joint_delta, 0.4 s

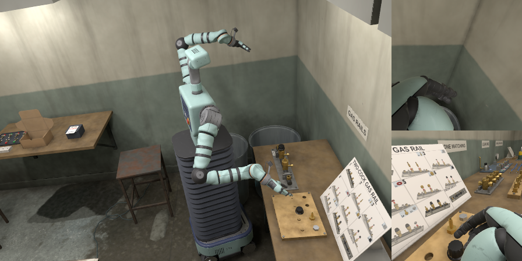R joints -35 37 18 117 9 -56 140, 284 -572 96, 77 -4 -64, -5 -100 0, 33, tips 13 8 104, 13 70 105, 5 36 63. L joints 8 145 25 111 -82 65 -59, 425 237 598, 65 -54 -53, -41 -84 36, 81, tips 13 10 103, 18 -89 104, 3 -89 105. Torso joints 376. Base. Camera -292 -1665 1287, 12 84 -53, 96 -24 -16

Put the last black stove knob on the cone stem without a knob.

R549469516374441536527501t500500500i500499500m500500499 L500500500499501501498500 T499 B500500500
